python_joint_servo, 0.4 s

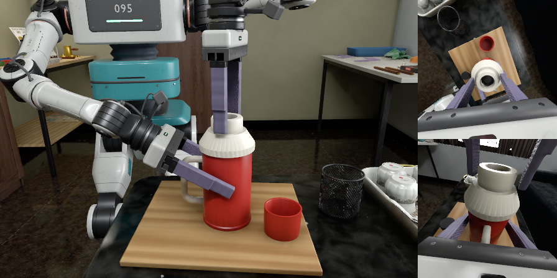R joints 60 -1 -83 57 -72 31 -56, 510 252 107, 9 87 -48, 99 -10 0, 99. L joints 101 45 -99 89 98 -90 -69, 511 253 229, 0 0 -100, 93 -38 0, 76. Torso joints 220. Base. Camera 1090 196 391, -95 3 -32, 4 100 -2
right.servo_j([1.050, -0.019, -1.441, 0.997, -1.256, 0.535, -0.980])
right.gripper.move(0.099)
left.servo_j([1.770, 0.780, -1.723, 1.554, 1.711, -1.565, -1.196])
left.gripper.move(0.076)
torso.move(0.220)
base.move(0.000, 0.000, 0.000)

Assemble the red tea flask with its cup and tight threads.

right.servo_j([1.053, -0.019, -1.442, 0.998, -1.256, 0.537, -0.977])
right.gripper.move(0.089)
left.servo_j([1.797, 0.773, -1.757, 1.556, 1.725, -1.552, -0.324])
torso.move(0.219)
